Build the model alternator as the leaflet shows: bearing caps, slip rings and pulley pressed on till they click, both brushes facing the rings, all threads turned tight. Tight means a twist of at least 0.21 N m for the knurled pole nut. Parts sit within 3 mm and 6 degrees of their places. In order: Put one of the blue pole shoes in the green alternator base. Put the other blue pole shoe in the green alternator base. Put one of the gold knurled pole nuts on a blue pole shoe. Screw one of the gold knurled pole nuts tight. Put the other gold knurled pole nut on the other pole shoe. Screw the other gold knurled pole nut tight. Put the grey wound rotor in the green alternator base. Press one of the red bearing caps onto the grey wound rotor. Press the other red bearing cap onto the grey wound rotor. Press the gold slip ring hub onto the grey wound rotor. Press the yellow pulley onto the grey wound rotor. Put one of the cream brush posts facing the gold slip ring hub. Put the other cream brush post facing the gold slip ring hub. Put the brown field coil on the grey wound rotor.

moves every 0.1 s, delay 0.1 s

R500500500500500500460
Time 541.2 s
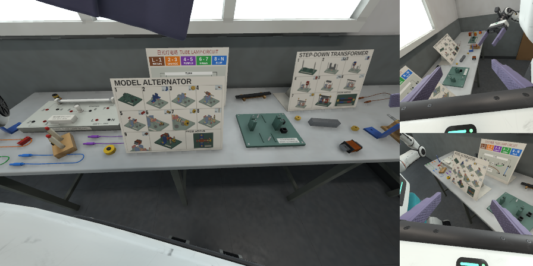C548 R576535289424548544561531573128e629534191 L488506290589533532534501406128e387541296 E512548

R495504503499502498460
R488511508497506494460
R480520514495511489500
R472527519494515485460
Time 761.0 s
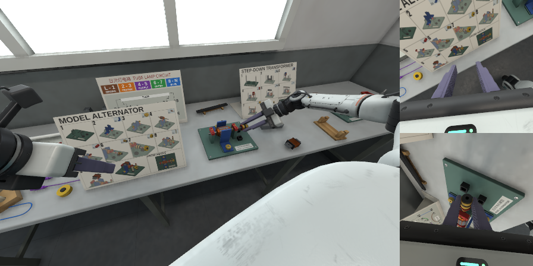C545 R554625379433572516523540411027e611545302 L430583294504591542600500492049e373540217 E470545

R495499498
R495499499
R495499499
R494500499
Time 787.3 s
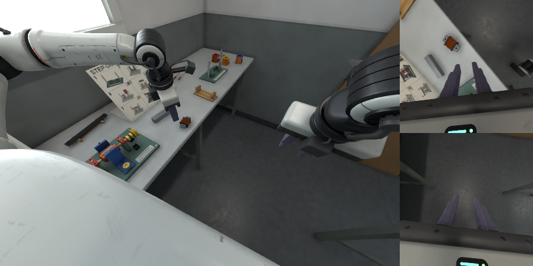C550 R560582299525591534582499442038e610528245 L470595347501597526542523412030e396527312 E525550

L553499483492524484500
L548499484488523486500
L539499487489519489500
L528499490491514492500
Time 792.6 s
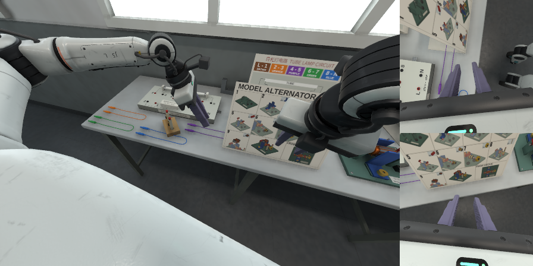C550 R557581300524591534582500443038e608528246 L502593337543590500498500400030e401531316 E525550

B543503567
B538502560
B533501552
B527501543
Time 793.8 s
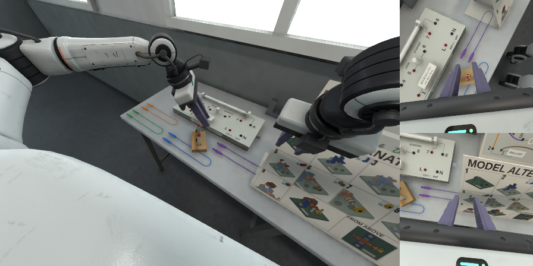C550 R558581300524591534582500443038e609528246 L503593337543590499498500400030e402531316 E525550

L493507500500499500500
L487516501500498500500
L480524503500498500500
L476527503500497500500
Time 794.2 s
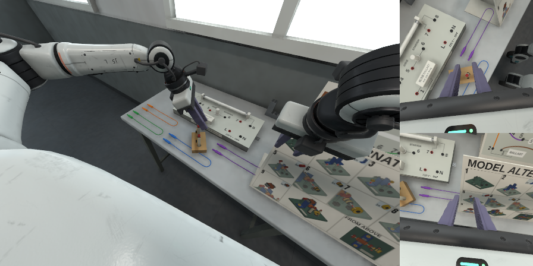C550 R558583300524591534582500443038e609529246 L500598337542591500500500400030e399533315 E525550

L477525502500497500500
L483519502500498500500
L491510501
hold
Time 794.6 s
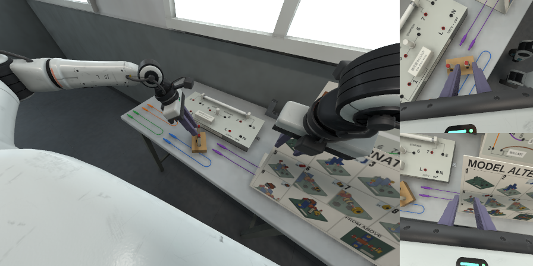C550 R558583300524591534582500443038e609529246 L491608338543590502503500400030e392537311 E525550

hold
L500500500
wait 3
L501500501
hold
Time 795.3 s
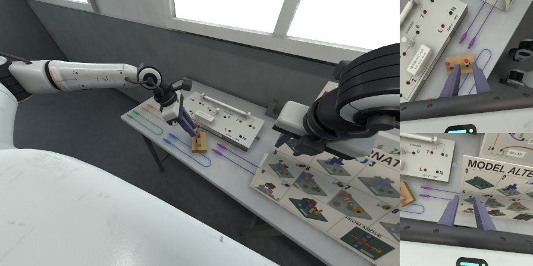C550 R558583300524591534582500443038e609529246 L490609338542591502504500400030e392537310 E525550

hold
hold
L504507498500499500500
L507514498500498500500
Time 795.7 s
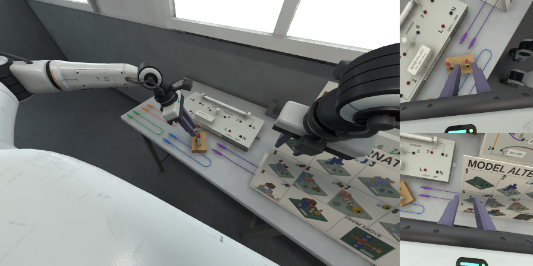C550 R558583300524591534582500443038e609529246 L490609338542591502504500400030e392537310 E525550

L509519499
L509519500500499500500
L508517500
L506512501500500500500
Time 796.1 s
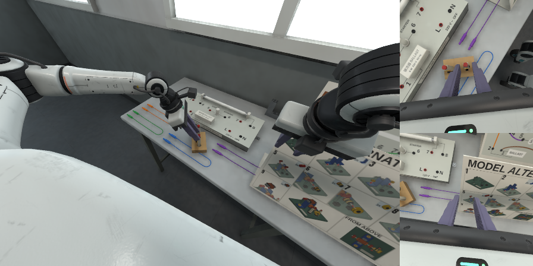C550 R558583300524591534582500443038e609529246 L494616338542591502506500400030e395540313 E525550

L503507500
hold
hold
hold
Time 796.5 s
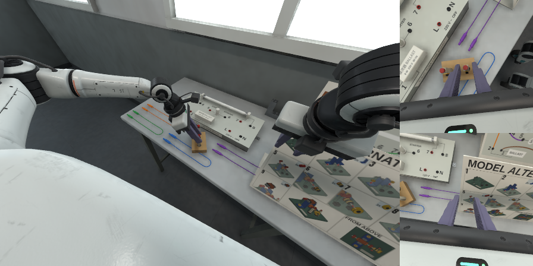C550 R558583300524591534582500443038e609529246 L495620338542591502506500400030e397541314 E525550

L500499500500500500470
hold
L500500500
hold
hold
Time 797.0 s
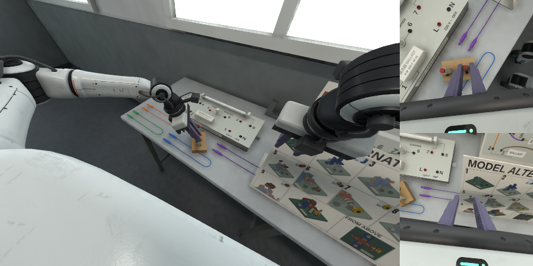C550 R558583300524591534582500443038e609529246 L495620338542591502506500400013e397541314 E525550

hold
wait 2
L500488500
L500473500e497488499
L500457500e496483497
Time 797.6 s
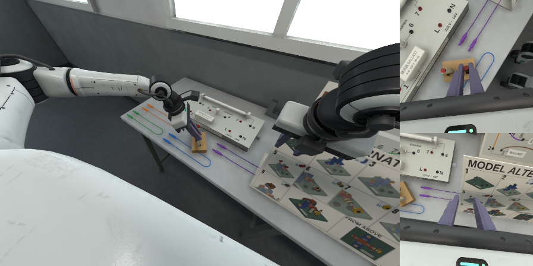C550 R558583300524591534582500443038e609529246 L495616338542591502506500400013e397540314 E525550

L500448500e496483497
L498443500e498481497
L493443500
L477452501
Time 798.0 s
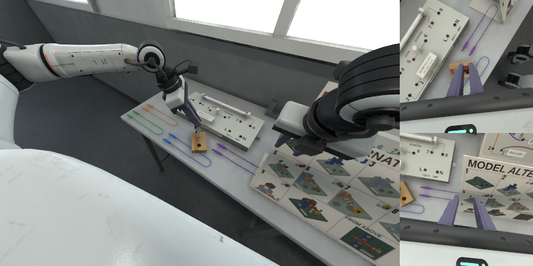C550 R558583300524591534582500443038e609529246 L494593338542591502506500400013e395533312 E525550

L460466503
L448483504
L442495504
L440500504
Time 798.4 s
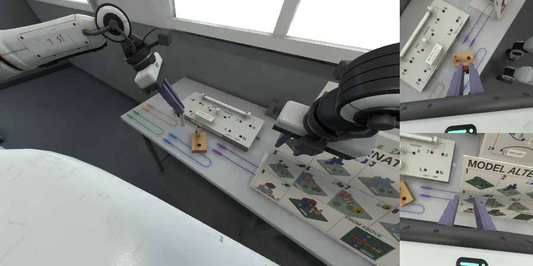C550 R558583300524591534582500443038e609529246 L476581339543590502506500400013e385531304 E525550

L439501504
L439500505
L439497504
L440495504
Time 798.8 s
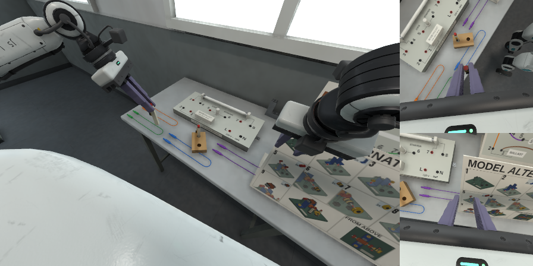C550 R558583300524591534582500443038e609529246 L450580341543590502506500400013e372536288 E525550

L444494504
L454495504
L467496503
L482498502
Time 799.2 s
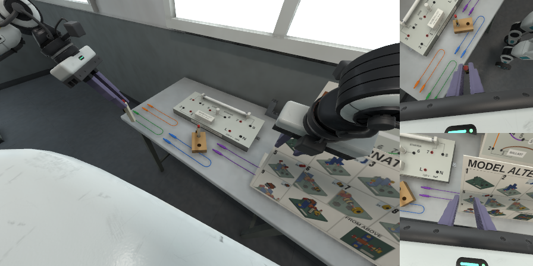C550 R558583300524591534582500443038e609529246 L430578342543590502505500400013e367539277 E525550

hold
hold
hold
R491504507500497500494
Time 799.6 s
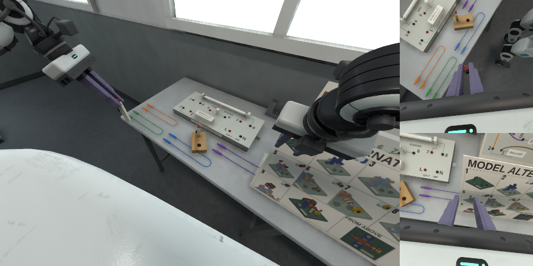C550 R558583300524591534582500443038e609529246 L426577342542591502506500400013e366539276 E525550

R480508515501493500500
R469513523501490499500
R461515529501488499500
R456517532502486500500
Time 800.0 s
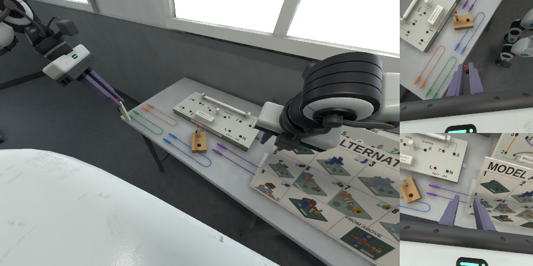C550 R550586306521591537587500450036e604530252 L426577342542591502506500400013e366539276 E525550

R455517533502486500500
R454517533502487500500
R453516533502487500500
R453513534503487500500
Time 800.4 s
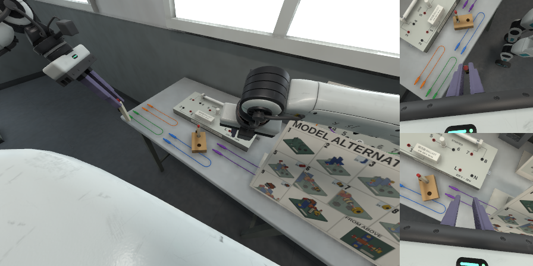C550 R528594322514590542595499470032e590534264 L426577342542591502506500400013e367539276 E525550

R453511535503488500500
R452507535502488501500
R452505534502488501500
R455510532502488501500
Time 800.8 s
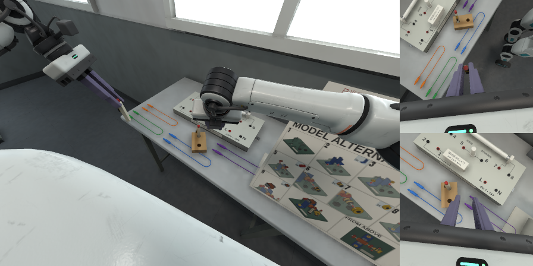C550 R510598335507589545599499486032e573538272 L426577342542591502506500400013e367539276 E525550

R461516528502488500500
R476521517502491500500
R490523507502494501500
R499515502
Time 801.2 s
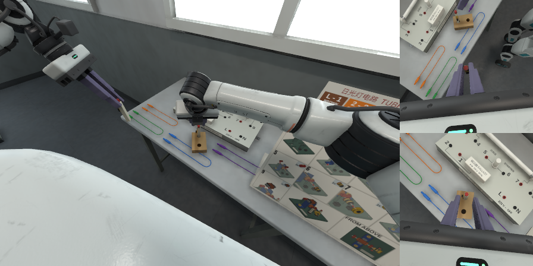C550 R494606346500588547600499502032e558542275 L426577342542591502506500400013e367539276 E525550

R501505500
hold
R500500500
R500502501
R500508505
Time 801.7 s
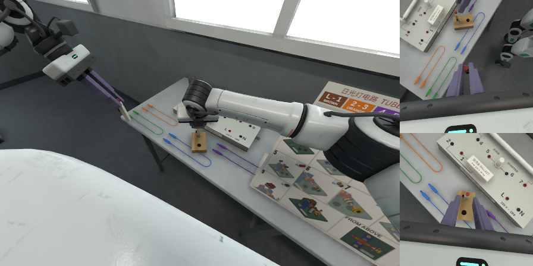C550 R494609346498588548600500504032e559544275 L426577342542591502506500400013e367539276 E525550

R501514509500499500500
R501518511
R499519511
R499516509
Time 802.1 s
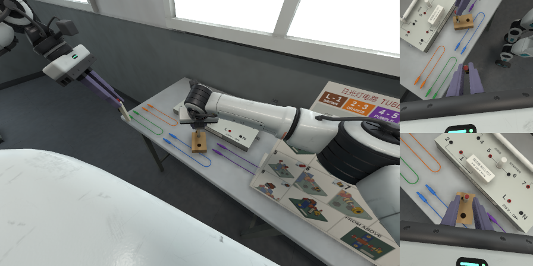C550 R494614350498588548600500505032e557547275 L426577342542591502506500400013e366539276 E525550

R500512507
R500506504
hold
hold
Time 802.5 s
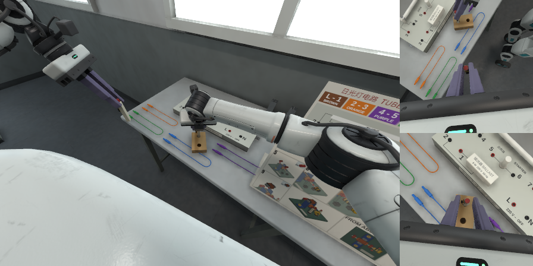C550 R494620353498588548600500505032e554550275 L426577342542591502506500400013e366539276 E525550

R500500499
hold
R500500500500500500468
hold
R500500500
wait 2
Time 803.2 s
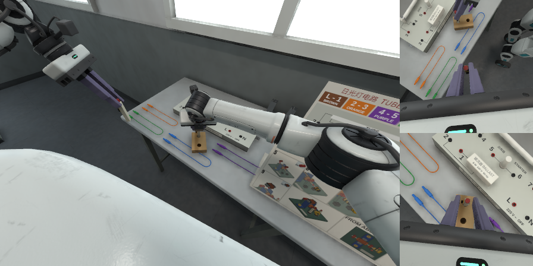C550 R494620353498588548600500505026e554550274 L426577342542591502506500400013e367539276 E525550

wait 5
R500501500
hold
hold
R500487499
R500472499500502500500
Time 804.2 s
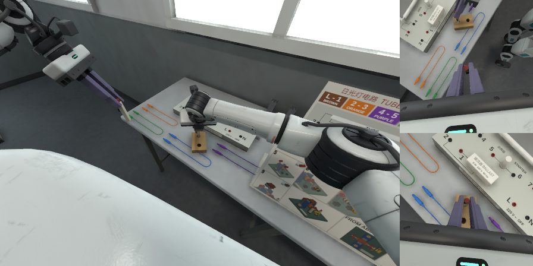C550 R494619352498588548600500505015e554550275 L426577342542591502506500400013e367539276 E525550

R501455500500505500500
R501444499500508500500
R505439497501512500500
R510440494501514500500
